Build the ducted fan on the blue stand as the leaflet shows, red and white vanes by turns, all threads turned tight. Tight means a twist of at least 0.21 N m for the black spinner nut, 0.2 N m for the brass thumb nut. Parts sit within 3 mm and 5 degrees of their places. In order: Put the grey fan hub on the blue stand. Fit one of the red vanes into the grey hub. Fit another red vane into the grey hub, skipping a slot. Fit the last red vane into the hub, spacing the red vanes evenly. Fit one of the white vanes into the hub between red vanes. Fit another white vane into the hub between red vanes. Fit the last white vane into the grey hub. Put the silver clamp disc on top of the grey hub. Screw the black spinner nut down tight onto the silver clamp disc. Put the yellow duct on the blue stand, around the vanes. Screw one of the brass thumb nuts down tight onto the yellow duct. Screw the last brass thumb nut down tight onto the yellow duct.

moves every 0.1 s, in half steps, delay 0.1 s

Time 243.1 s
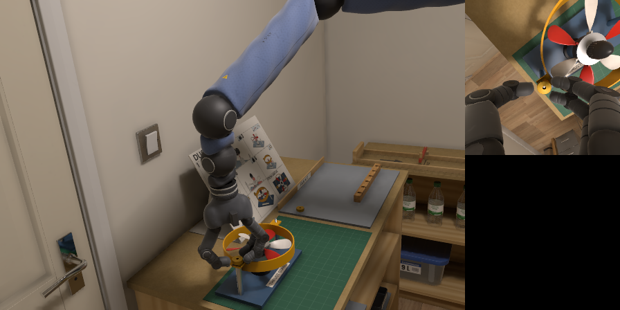C521 R489650473504600503585495552027t500474658i515524660m485524660e554505531

R505498496500392500500
R502496496500392500500
R504500497501392498500
R503498499501392498500
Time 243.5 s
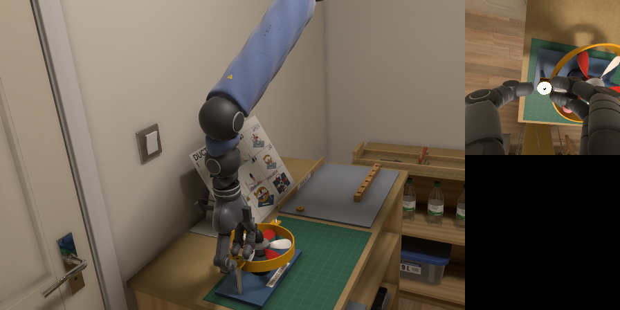C521 R489651472501600505522494597027t500474658i515524660m485524660e551494524

R504498497498392499500t500506501i500495500m500495500
R504498497498392499500
R504498497500406500500t500505500i500495500m500495500e493464469
R503498499500444500500t500504500i500495500m500498500
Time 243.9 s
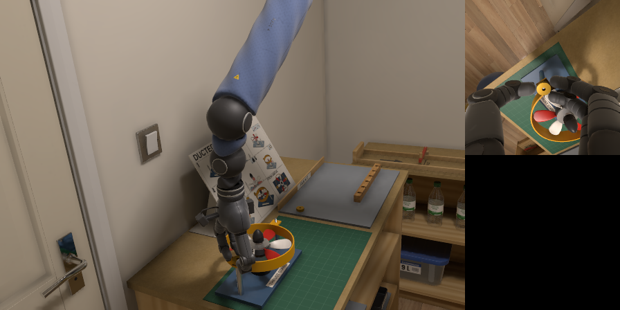C521 R490651473497600505446495584019t500479659i515520660m485520661e549485518

Rt500500499i500499499m500498499
Rt500502497i500497498m500497498
R501498498t500503497m500496498
R500496496500514500500t500502498i500499499m500498499e503522515
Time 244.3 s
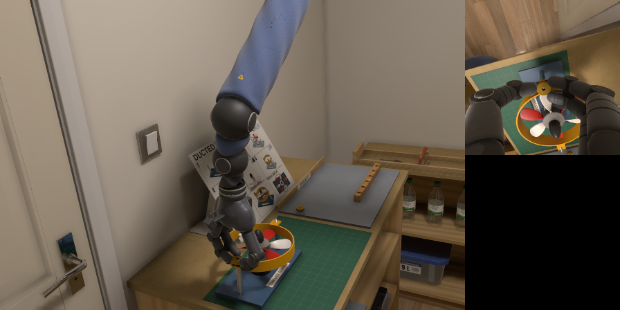C521 R490651473497600504434495575017t500479659i515518660m485519660e549484517

R500496496500552500500e509554539
R500498496500590500500t500503498i500499499m500497498
R499498497502606501500i500498499m500495497
R500498496502610501500t500504498i500497499m500494497
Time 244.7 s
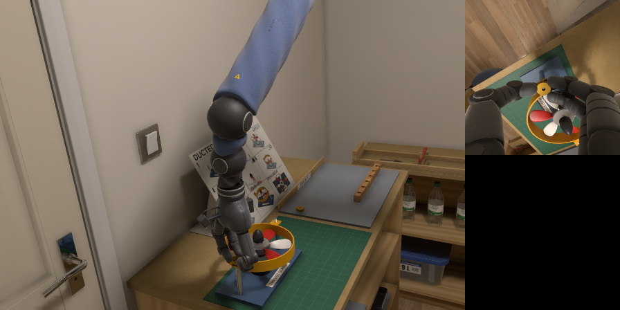C521 R490651473498600505463495593016t500480657i515517659m485519660e551491523

R500498496502608501500
R500498496502608501500t500505498i500496499m500493497
R500498496502608501500m500492497
R500498496500608500500
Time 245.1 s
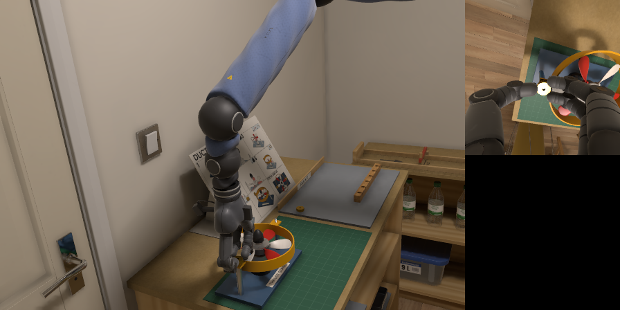C521 R489651473503600505550494586015t500481657i515517659m485519660e554505530

R500498496500602500500t500505499i500495498
R500500496502596501500e511542514
R500500496502594501500m500492496e510528512
R500500496501598503500i500494498
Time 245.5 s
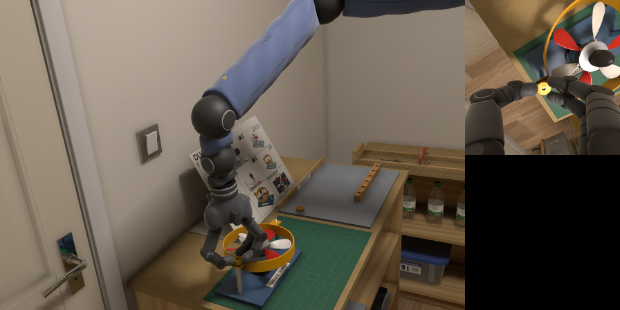C521 R489651473505600502595494530014t500481658i515517660m485519660e556513534

R500500496501604503500e518540523
R500500496500606500500
R500500496500604500500
R500500496500602500500
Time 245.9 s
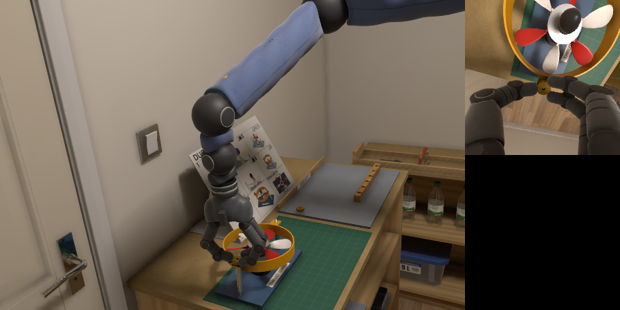C521 R489651474505600498593495465014t500481658i515517660m485519660e559519538

R500500496502602501500
R501500494502602501500e519540516
R501500494501600503500
R500500496501598503500
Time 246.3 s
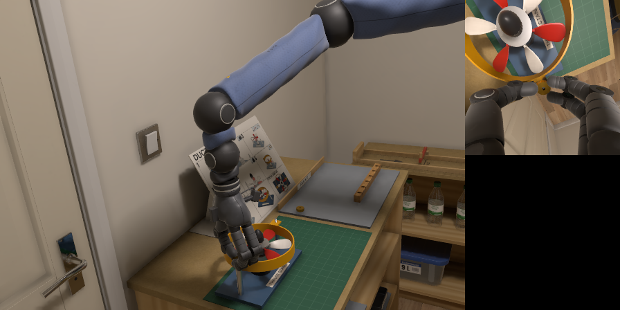C521 R490651474502600496536495407014t500480658i515516660m485518660e565530544

R500500496500600500500
R500500496500598500500e514536507
R500500496502598501500
R500500496502598501500
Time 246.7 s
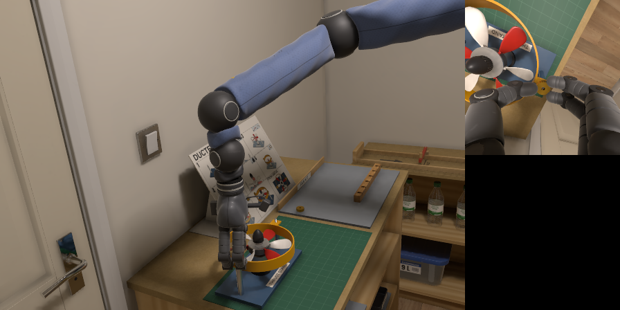C521 R490651474499600495473495404014t500480658i515516660m485518660e568536546

R500500496501600503500
R500500496501600503500e508530497
R500500496500598500500
R501500494500598500500
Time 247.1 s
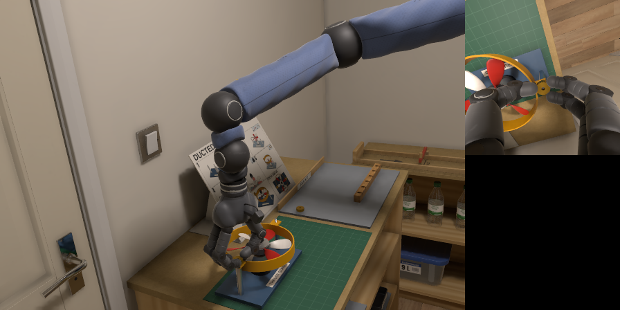C521 R490651473495600498411495454014t500480658i515516660m485518660e571544546

R501500494502598501500t500504499i500497499m500495498
R501500494502598501500t500501500i500499500m500499500e498522487
R501500494502592501500t500499500i500501500m500501500
R500500496500558500500t500497500i500503500m500503500
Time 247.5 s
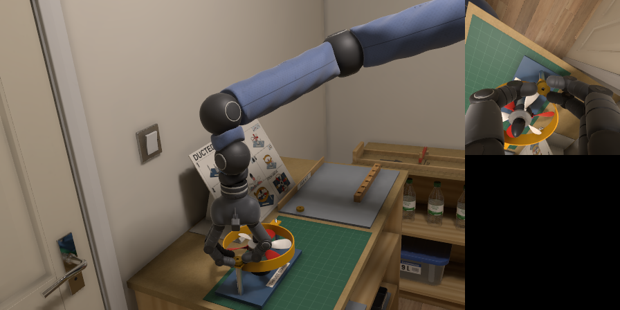C521 R490651473495600501401495515015t500480659i515516660m485518660e571548545

R500500496500522500500t500496500i500504500m500504500
Rt500495501i500507500m500505500
R502498496t500496500
R502498496502494501500t500499500
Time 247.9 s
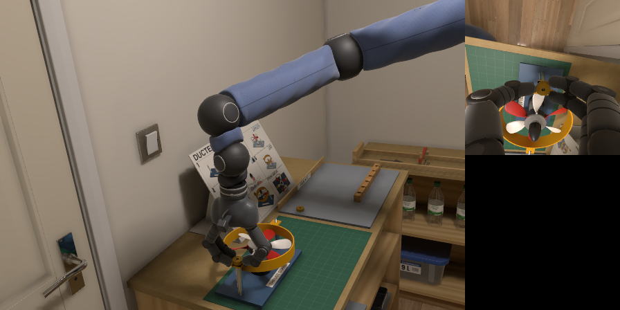C521 R490651473496600502409495541025t500475659i515521660m485523661e570549544

R501496498500462500500e496474507
R503494499500426500500
R500492500500406500500
R503496499498402499500e499474511
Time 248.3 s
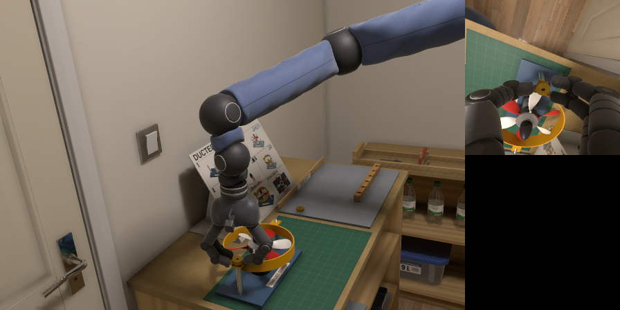C521 R490651473495600501400495506027t500475659i515524660m485525661e570544545

R500494500498402499500
R500494500500402500500
R501498498500402500500e493472501
R500498500500402500500
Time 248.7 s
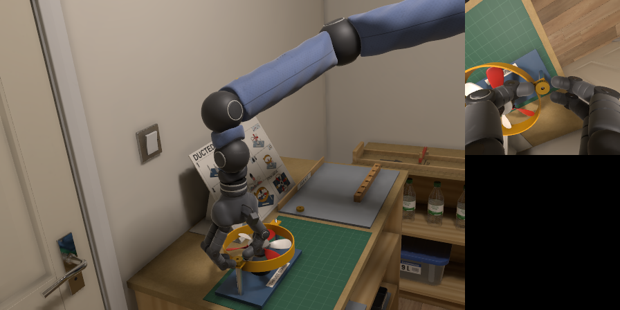C521 R490650473496600497422495438027t500475659i515524660m485525661e569537547

R498496499498400499500
R499496497498402499500
R499496497500402500500e481468485
R499498497501400498500
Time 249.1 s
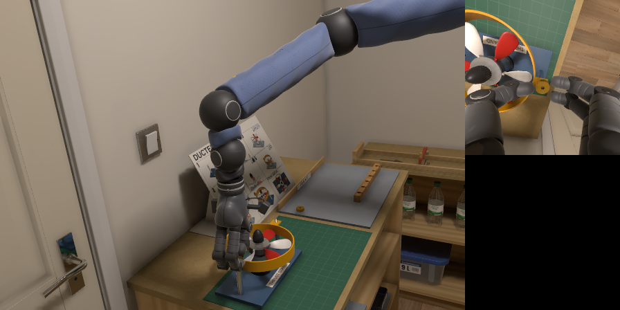C521 R490650473499600495483495402027t500475659i515524660m485525661e566531546

R496496498500398500500e475460478
R499498497500398500500
R501496498500398500500
R500496496500398500500
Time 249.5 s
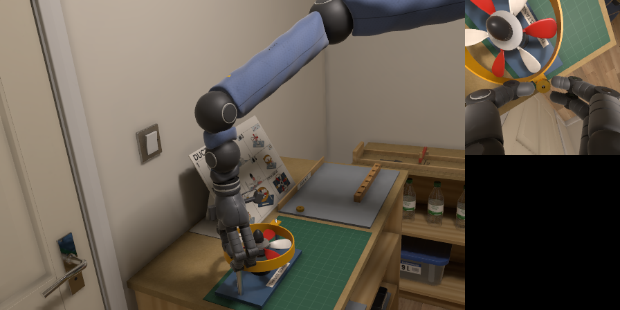C521 R489651473503600496554495416027t500475659i515524660m485525661e562522542

R500498496500398500500e474458468
R500498496501398498500
R500496496501396498500
R501496494500394500500
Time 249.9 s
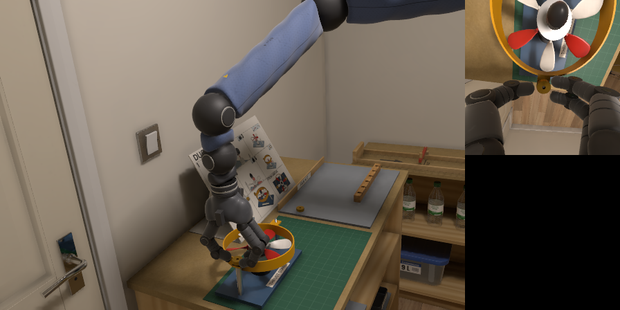C521 R489650473505600499597495476027t500475659i515524660m485525661e557513535

R502496496500392500500
R502496496498392499500e482456470
R503496495498392499500
R503498495500392500500
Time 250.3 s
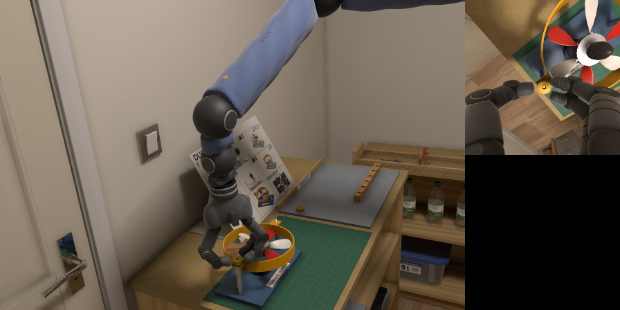C521 R489651473505600503585495553027t500475659i515524660m485525661e553503529

R502496496500392500500e484454465
R504496497500388500500
R504498497500388500500
R504500497500388500500
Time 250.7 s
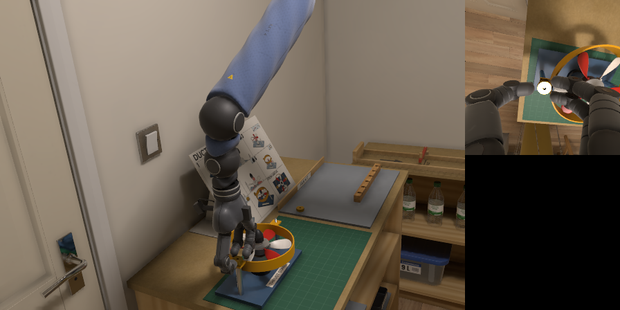C521 R489650473501600505520495598027t500475659i515524660m485525661e551492523

R504500497500388500500t500506500i500495500m500494499
R504500497500390500500e490458463
R503498499501412498500t500505500i500495500
R501496498500454500500t500499500i500495500m500495500
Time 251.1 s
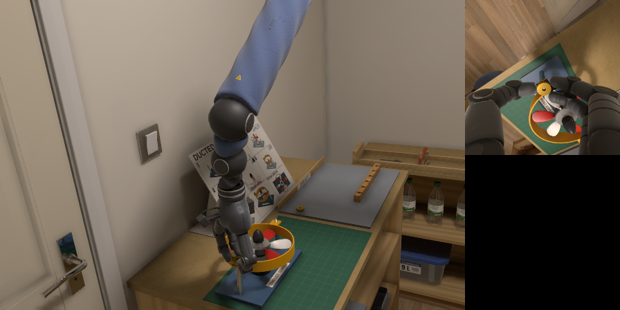C521 R490651472497600505450494587019t500479659i515520660m485521660e549485517

Rt500500499i500499500m500499500
Rt500503498i500499499m500498499
Rt500506496i500497497m500496497
R502498496500520500500e502524514
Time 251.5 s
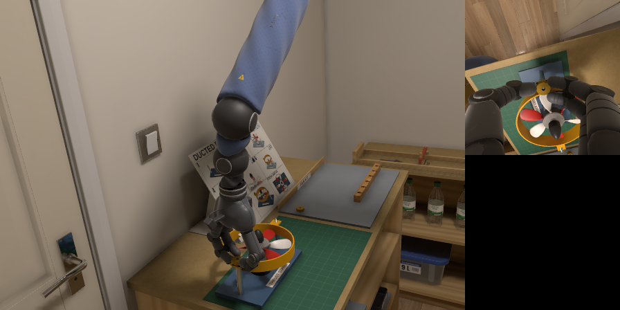C521 R490651473496600504434494575016t500479658i515517660m485519660e549482515

R500498496500560500500t500507497i500495499m500494498e509558543
R499498497500592500500t500505498i500497499m500494498
R499498497500608500500t500504499i500497500m500494498
R500500496500610500500t500505498i500497499
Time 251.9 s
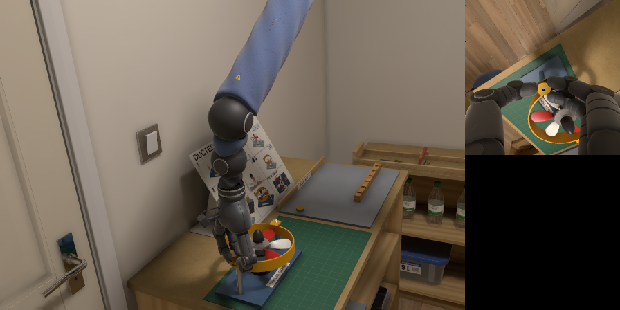C521 R490651473499600505476495597015t500481658i515516659m485519660e551493523

R500500496502612501500i500496499m500493497
R500500496502612501500
R500500496500612500500t500506497i500495498
R500500496500610500500m500492496
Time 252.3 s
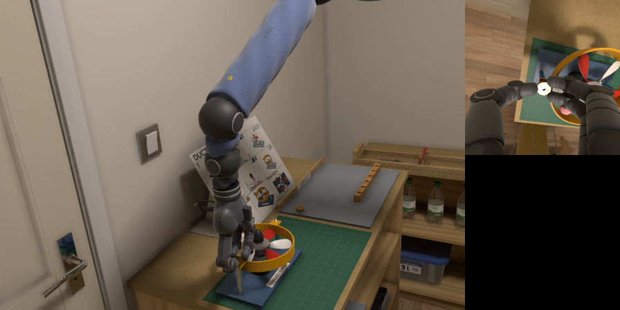C521 R489651473503600505554494584014t500481658i515517660m485519660e554504530

R500500496502606501500
R500500496502596501500e511546517
R500500496499590502500e510532516
R500500496499592502500e511528517
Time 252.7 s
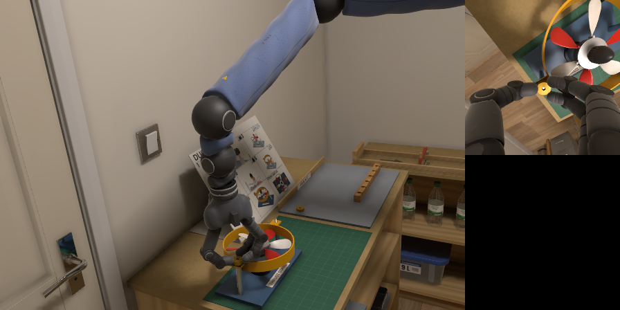C521 R489651473505600502594494533014t500481658i515517660m485519660e556511533

R500500496502600501500
R500500496502604501500
R501500494499606502500
R500500496499606502500e521544524
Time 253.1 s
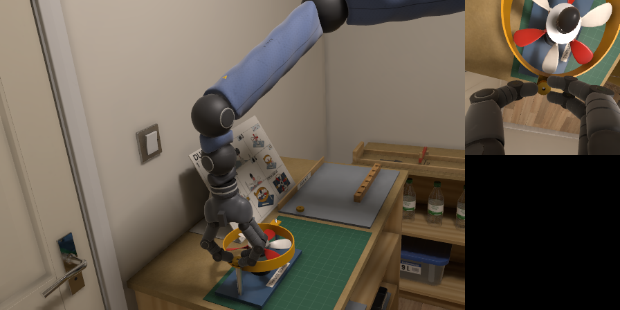C521 R489651474505600498588495454014t500481658i515517660m485519660e561521540

R500500496502604501500
R501500494502604501500
R499500493502602501500
R500500496500602500500
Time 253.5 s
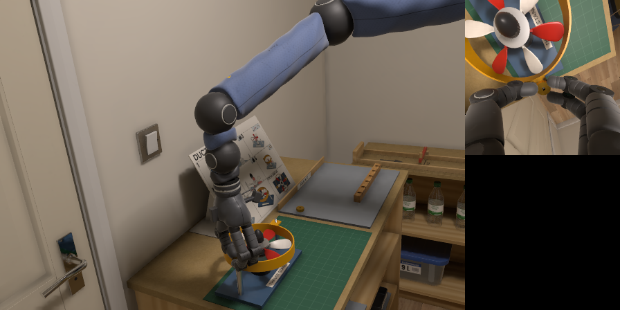C521 R490651474502600495532495405014t500481658i515516659m485519660e565529544

R498500495499600502500e515536510
R500500496502600501500
R500500496502598501500
R498500495502598501500
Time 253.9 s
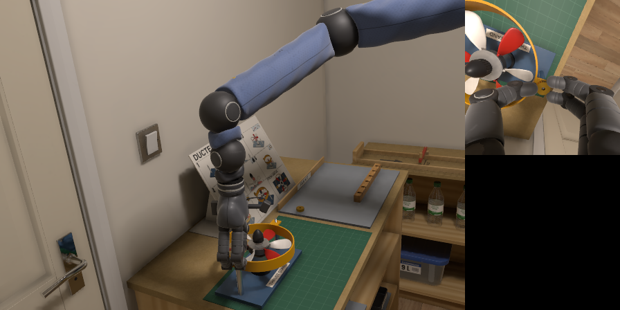C521 R490651474499600495468495405014t500480658i515516659m485518660e568535546

R500500496502598501500
R500500496500598500500e506528497
R500500496500598500500
R500500496502598501500t500506498i500496499
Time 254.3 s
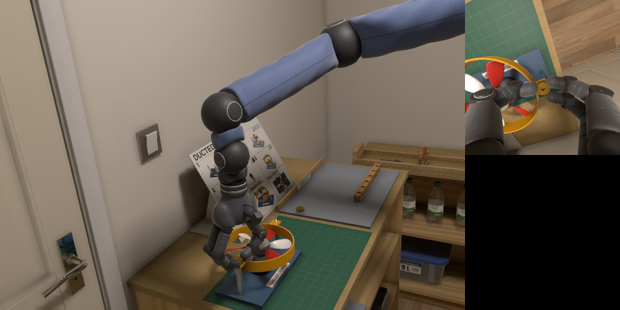C521 R490651473496600498410495457014t500480658i515516659m485518660e570543546

R501500494502598501500t500502499i500499500m500497499
R501500494502596501500t500499500i500501500m500501500e497524485
R500500496502582501500t500498500i500502500m500502500
R500500496500546500500t500497500i500504500m500503500
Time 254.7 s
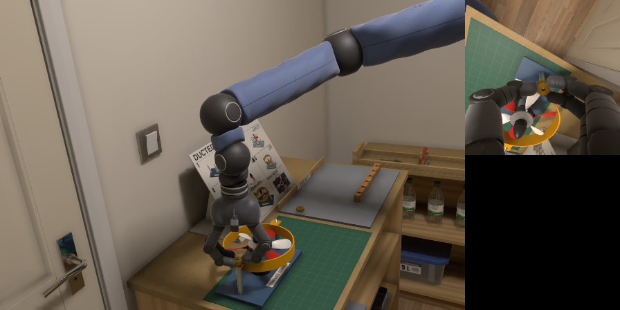C521 R490651473495600502404495526016t500479658i515516659m485519660e570548544

Rt500496500i500505500m500504500
Rt500496500m500504500
R502496496502500501500t500498500i500504500
hold
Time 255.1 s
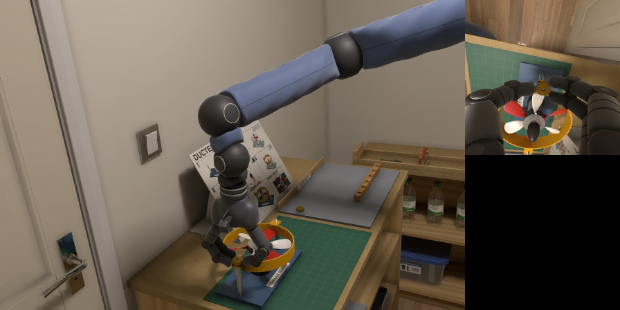C521 R490651473496600502408495538024t500475658i515521659m485523660e570548544

Ri500502501
R502498496500486500500e493480501
R501496498500452500500e489454508
R500492500498424499500i500501500
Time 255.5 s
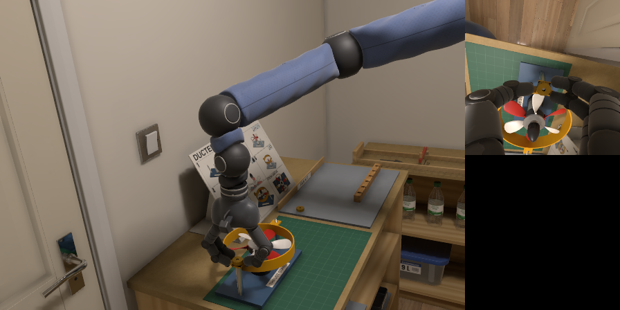C521 R490651473495600502405495531027t500474658i515523660m485524660e569543544

R502494501499410497500e497466510
R502494501499404497500
R500494500499402497500
R501496498501404498500e488470496
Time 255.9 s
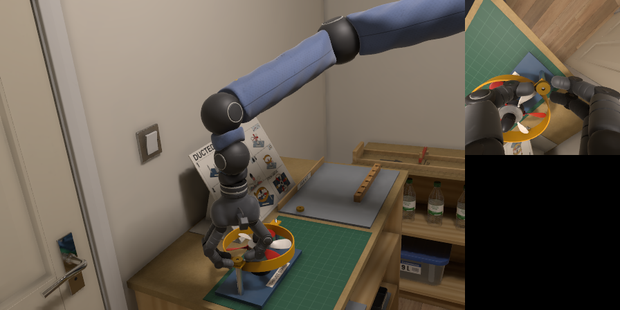C521 R490651473496600499404496474027t500474658i515524660m485524660e568538546

R501496498501404498500
R499496497501402498500
R499498497501400498500e484466487
R498496499503398499500
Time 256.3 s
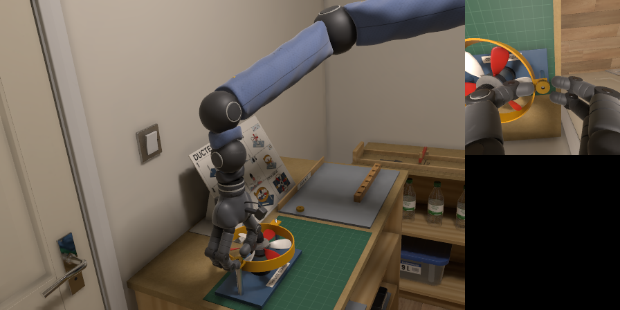C521 R490651473499600498452497412027t500474658i515524660m485524660e565529544

R498496499503398499500
R499498497501400498500
R501498498501404498500e482464482
R499496497502410501500
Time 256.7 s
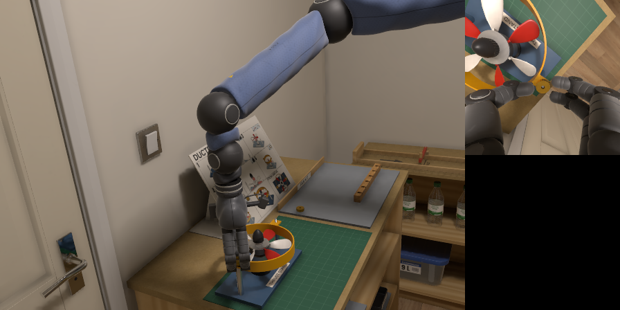C521 R489651473500600499516499401027t500474658i515524660m485524660e563524542

R500496496502412501500e490478488
R500496496502406501500
R500498496502398501500
R500496496500394500500
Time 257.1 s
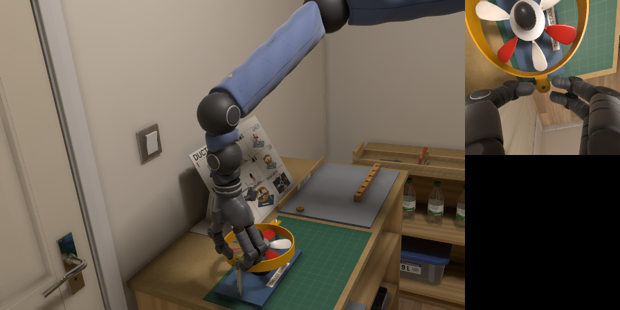C521 R489651473500600500574500433027t500474658i515524660m485524660e560517540

R501496494500394500500
R502498496499396502500e488458485
R502498496499394502500
R502496496499394502500
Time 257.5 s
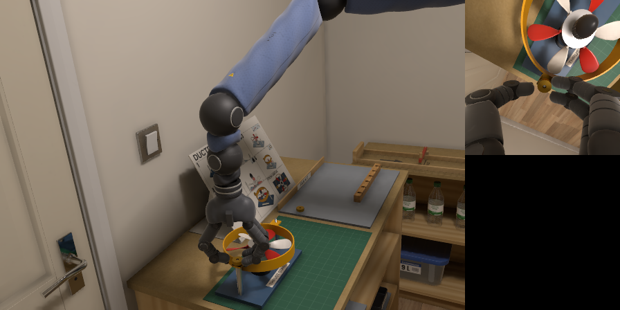C521 R489651473499600500599501514027t500474658i515524660m485524660e557505535

R503496495499394502500
R502496496497396501500
R502498496497394501500e490460477
R504498497497394501500
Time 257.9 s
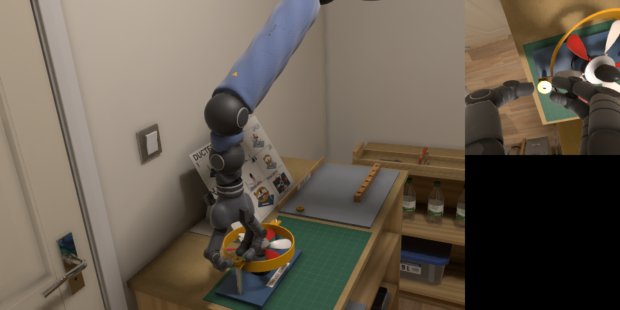C521 R489650472499600498561502580027t500474658i515524660m485524660e555496531

R504496497498394499500
R504496497498396499500
R502498496498394499500t500505500i500495500m500495500e483462455
R503500499496392498500
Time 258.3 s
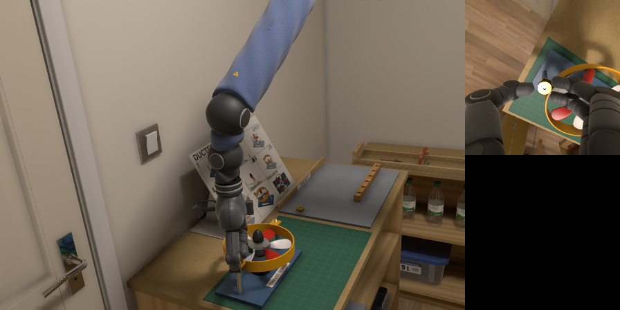C521 R490651472501600496487504599027t500475658i515524660m485524660e552487523

R501498498496398498500i500495500m500495500
R503498499498436499500t500503501i500495500m500495500
R502498496500476500500i500495500m500500499
Rt500497500i500495500m500500499
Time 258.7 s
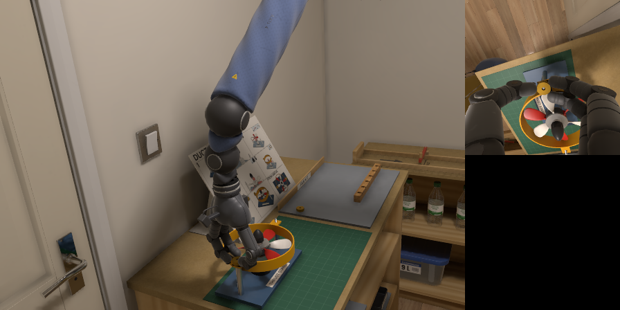C521 R490651472504600496435505576017t500479658i515518660m485520661e550482517

Rt500501499i500498499m500497499
R501498498500508500500t500507496i500494496m500492497
R502498496500544500500t500513493i500490494m500488495
R502498496502586501500t500513493i500490494m500487494e512540542
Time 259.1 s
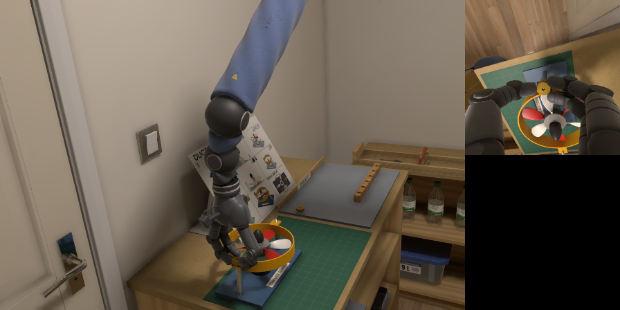C521 R490651473504600496438505578015t500480658i515516660m485519660e550483519

R500498496502606501500t500510495i500491496m500489495
R500498496499610502500t500511494i500490495m500487494
R500500496499610502500t500512493i500489494m500486493
R500500496500608500500t500513493i500488494m500485493e516552540
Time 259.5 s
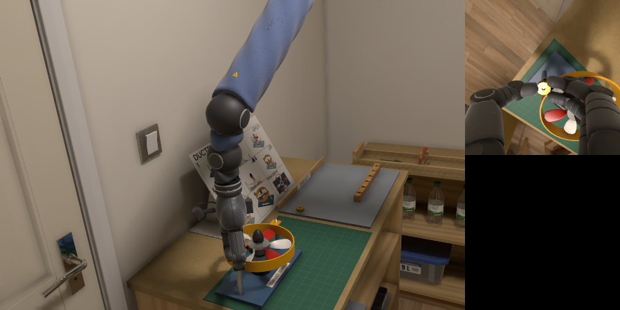C521 R489651473499600495509505599014t500481658i515516660m485519660e555493530

R501500494500604500500
R501500494502604501500
R501500494502606501500i500487493m500484492
R501500494499606502500
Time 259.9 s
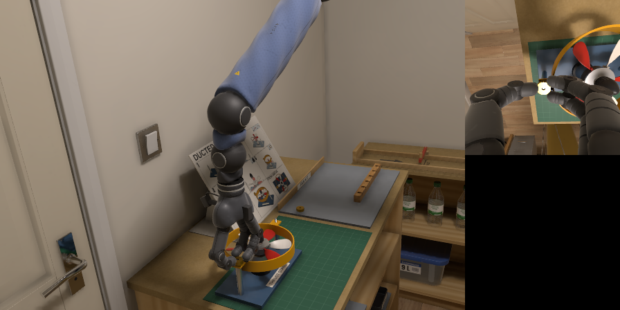C521 R489651473497600497569505572014t500481658i515516660m485519661e557500535

R501500494499606502500e508546515
R500500496500604500500
R499500493500604500500
R499500493501606503500
